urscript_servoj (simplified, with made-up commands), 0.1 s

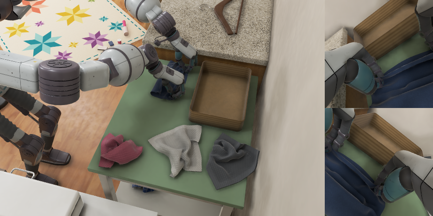R joints 124 12 -116 88 -127 59 -88, 814 128 20, 1 1 -100, 100 5 1, 0, tips 22 54 150, 29 70 154, 6 66 152. L joints 97 55 -78 95 52 -54 43, 837 303 20, 1 -1 -100, -100 9 -1, 0, tips 22 -53 151, 30 -70 154, 6 -66 153. Torso joints 401. Camera 1004 -855 1079, -16 63 -76, 97 23 -1
right: servoj([2.1725, 0.2047, -2.0304, 1.5384, -2.2117, 1.0218, -1.5360])
right: rq_move(255)
right: set_thumb([0.022, 0.054, 0.150])
right: set_index([0.029, 0.070, 0.154])
right: set_middle([0.006, 0.066, 0.152])
left: servoj([1.6965, 0.9642, -1.3616, 1.6558, 0.9136, -0.9457, 0.7533])
left: rq_move(255)
left: set_thumb([0.022, -0.053, 0.151])
left: set_index([0.030, -0.070, 0.154])
left: set_middle([0.006, -0.066, 0.153])
set_torso([0.401])

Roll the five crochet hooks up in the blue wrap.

right: servoj([2.1767, 0.2049, -2.0307, 1.5430, -2.2035, 1.0289, -1.5413])
right: set_thumb([0.025, 0.073, 0.142])
right: set_index([0.029, 0.052, 0.147])
right: set_middle([0.007, 0.062, 0.150])
left: servoj([1.6969, 0.9671, -1.3616, 1.6640, 0.9093, -0.9553, 0.7566])
left: set_thumb([0.025, -0.074, 0.142])
left: set_index([0.029, -0.052, 0.147])
left: set_middle([0.006, -0.061, 0.150])
